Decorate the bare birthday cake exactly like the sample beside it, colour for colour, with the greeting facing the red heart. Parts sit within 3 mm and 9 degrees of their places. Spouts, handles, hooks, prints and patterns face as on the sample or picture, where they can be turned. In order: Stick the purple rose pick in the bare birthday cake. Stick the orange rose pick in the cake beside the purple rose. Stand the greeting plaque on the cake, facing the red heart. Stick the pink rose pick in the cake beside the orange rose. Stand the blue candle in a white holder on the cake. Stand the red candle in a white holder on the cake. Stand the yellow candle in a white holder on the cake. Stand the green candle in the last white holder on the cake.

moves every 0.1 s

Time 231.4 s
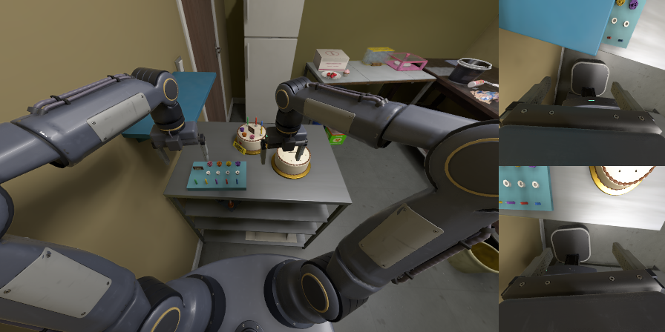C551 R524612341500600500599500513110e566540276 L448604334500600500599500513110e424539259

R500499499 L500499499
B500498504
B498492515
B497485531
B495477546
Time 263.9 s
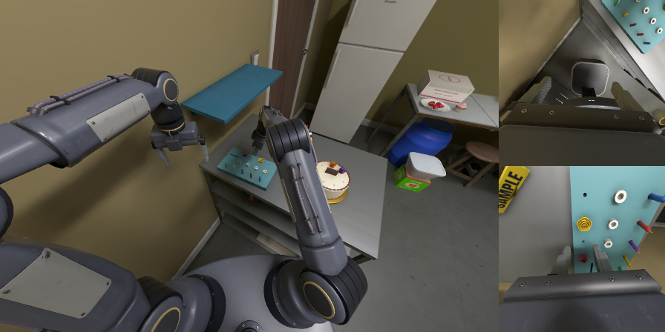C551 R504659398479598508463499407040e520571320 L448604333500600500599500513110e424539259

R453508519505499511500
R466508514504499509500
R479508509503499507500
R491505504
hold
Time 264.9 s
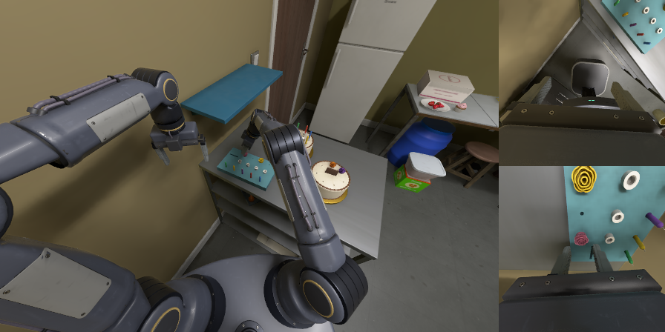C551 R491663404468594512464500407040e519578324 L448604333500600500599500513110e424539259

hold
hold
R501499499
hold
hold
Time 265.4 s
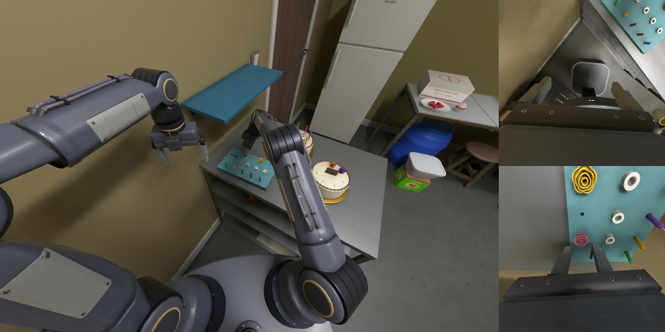C551 R491663404468594512464500407040e519578324 L448604333500600500599500513110e424539259

R501505499
R501514499
R501518499
R501513499501500500460
R501507499
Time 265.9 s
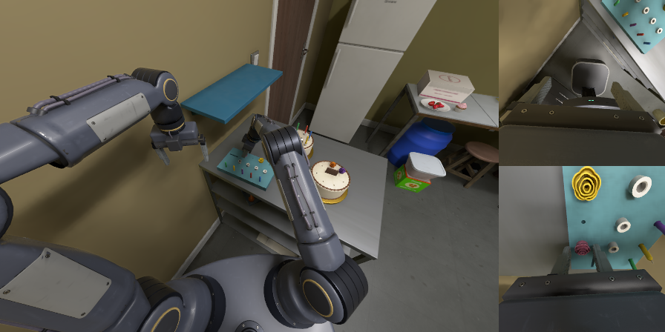C551 R491669404468594513464501407040e519581325 L448604333500600500599500513110e424539259

R500502498
hold
hold
hold
hold
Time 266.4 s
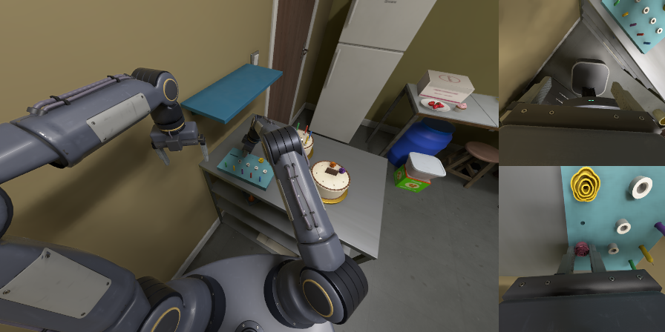C551 R491670404468594513464501407025e519581325 L448604333500600500599500513110e424539259

R501496499
R501492499
R500487499
R500484499
R504482497500494500500
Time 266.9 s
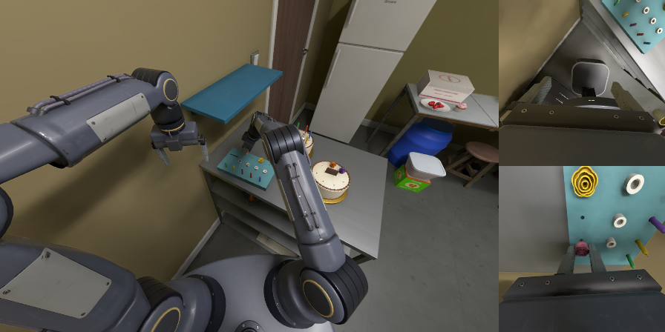C551 R491664404468594513465501406025e519579324 L448604333500600500599500513110e424539259

R511482494500486500500
R523482490499477500500e518497503
R535481486499469500500e524497504
R544482483500464500500
R548483481500463500500
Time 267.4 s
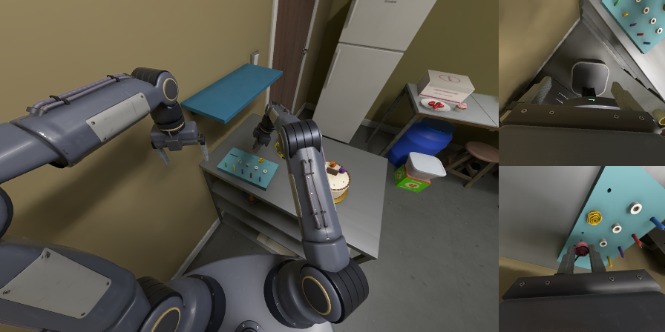C551 R506655398466594496513501401025e529575325 L448604333500600500599500513110e424539259

R548486480499464500500
R549486481499463500500
R549488481500463500500
R550488481500463500500
R551489481500463500500
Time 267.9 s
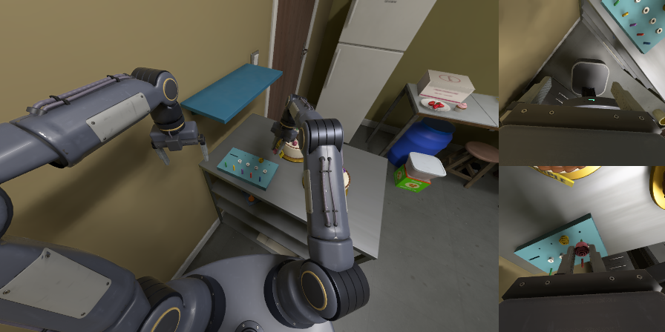C551 R531649389475594476570501428025e542574326 L448604333500600500599500513110e424539259

R550490482500463499500
R551490482500462499500
R550491482500463500500
R552492482500463500500
R552492483500463499500
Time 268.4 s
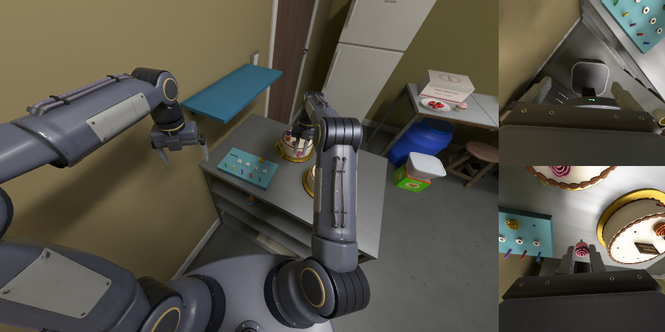C551 R558645380495594467599501486025e550571324 L448604333500600500599500513110e424539259

R551494484500463499500
R551495484500463499500
R549498485500464500500
R543501487500465500500e509488489
R531506491500471500500
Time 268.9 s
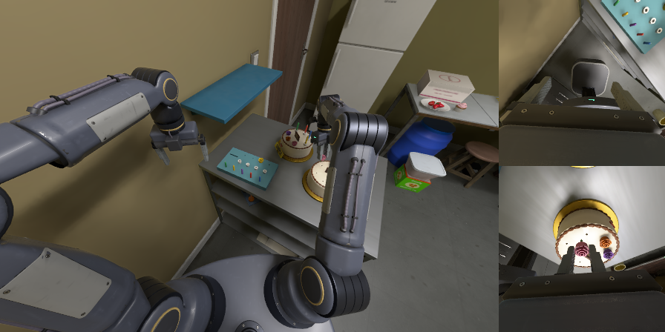C551 R582644373516594470588501547025e557565318 L448604333500600500599500513110e424539259

R516508495500479499500
R506507498500489499500
hold
hold
hold
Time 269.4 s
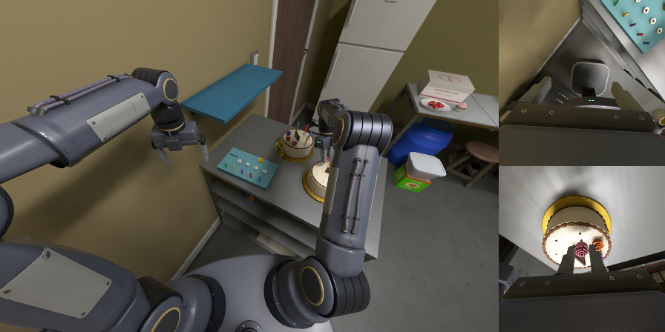C551 R585647373520594472581500559025e557563317 L448604333500600500599500513110e424539259

hold
hold
R499499499
R498499499
hold
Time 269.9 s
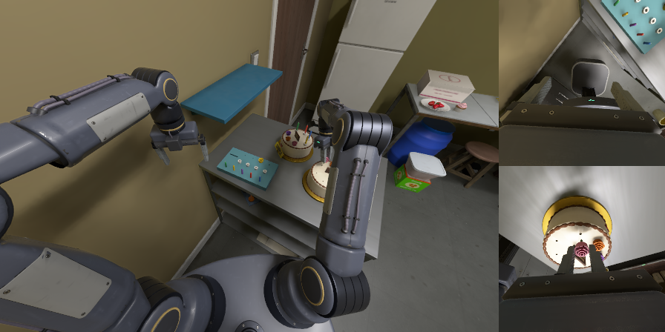C551 R584647373520594472581500559025e557563317 L448604333500600500599500513110e424539259

hold
R500499499
hold
R500502499
R499507500
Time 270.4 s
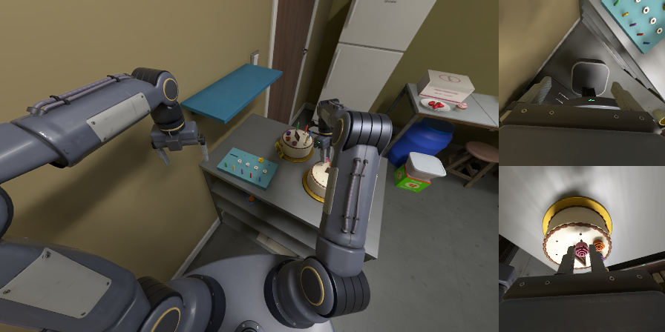C551 R584647373520594472581500559025e557564317 L448604333500600500599500513110e424539259

R499510500
R499509499
R499508499
R499510499501499500500
R499512499
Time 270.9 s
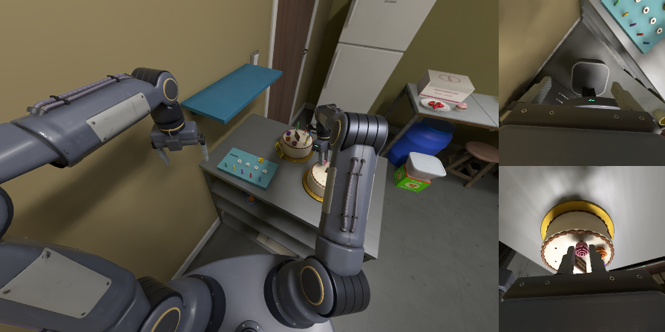C551 R584653373521594473580500560025e557565318 L448604333500600500599500513110e424539259

R500514499
R500511499
hold
hold
hold
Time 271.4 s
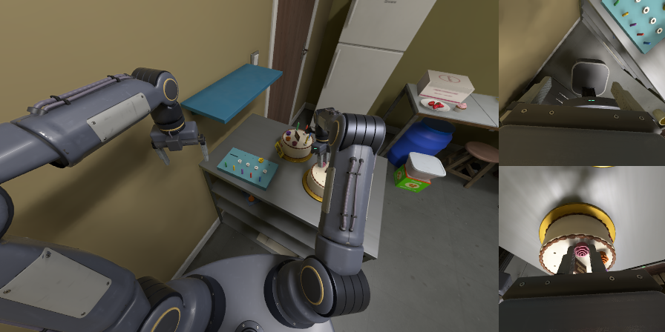C551 R584656373521594473580499560025e557567320 L448604334500600500599500513110e424539259

hold
hold
R500500499500500500514
hold
hold
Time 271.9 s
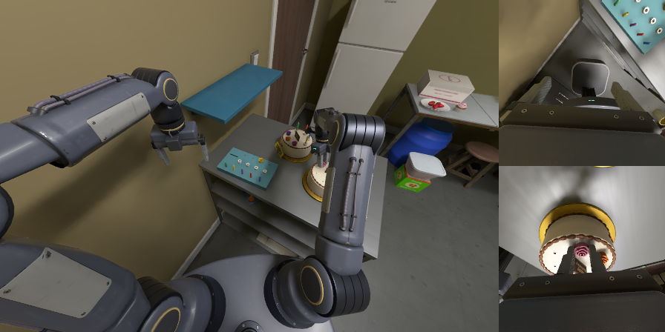C551 R584656373521594473580500560031e557567320 L448604333500600500599500513110e424539259

hold
hold
hold
R500498499
R500495499
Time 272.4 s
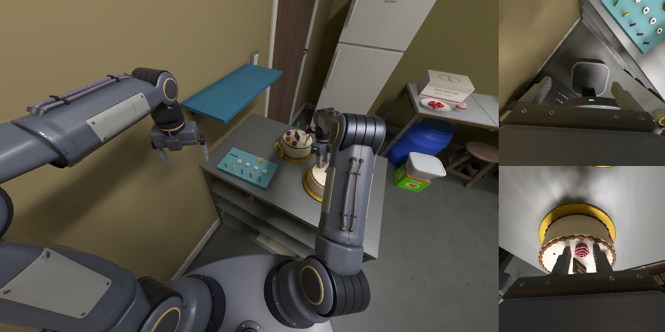C551 R584656373521594473580500560039e557567319 L448604333500600500599500513110e424539259

R500490499
R500485499
R497482498
R485481497502501502500
R471483494504501503480
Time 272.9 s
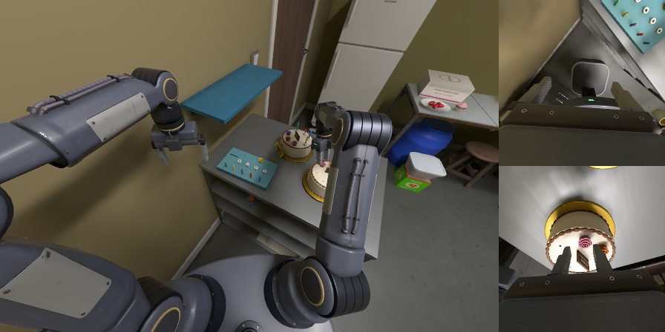C551 R580648372519595474581500559039e557563317 L448604333500600500599500513110e424539259

R457489492505501504500
R449494491505500504500
R445498490505501504500
R446500490505501504500
R446503490505501504500
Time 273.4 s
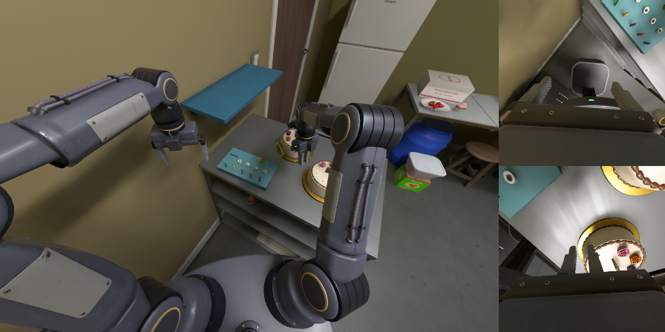C551 R555647368512598483581500558019e551554308 L448604333500600500599500513110e424539259

R445504490505500504500
R446505490505501504500
R445506490506501504500
R446508490506501504500e480496494
R448510491506500504500
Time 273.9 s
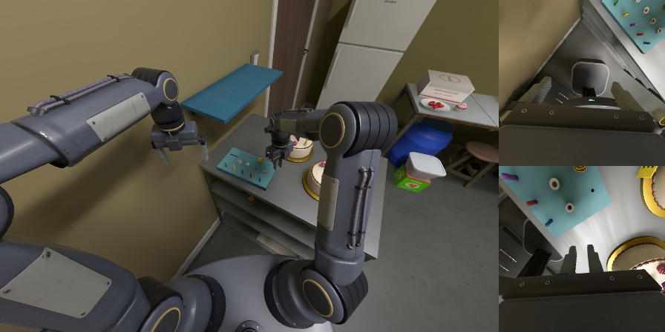C551 R527650363506600493582499557019e543550304 L448604333500600500599500513110e424539259

R450513491505500504500
R455515492505501504500
R468516494504501504500
R483515497503500503500
R494510499502500502500
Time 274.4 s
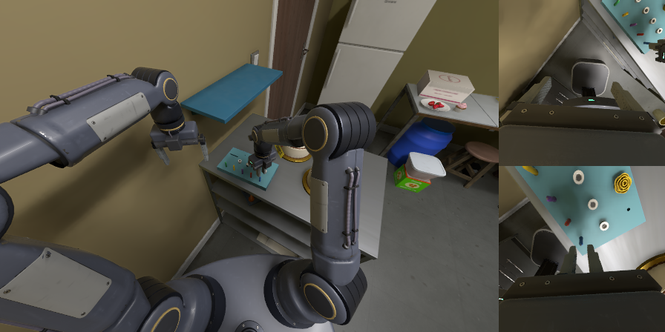C551 R510658361500600499582500557019e535551304 L448604333500600500599500513110e424539259

hold
hold
hold
hold
hold
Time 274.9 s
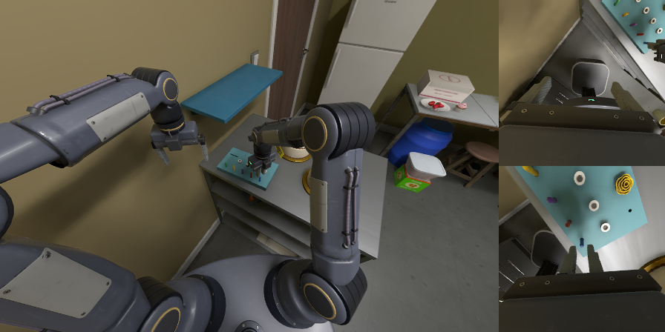C551 R510658361500600500583500556019e535551304 L448604333500600500599500513110e424539259

R501499499
hold
R501500499
hold
hold
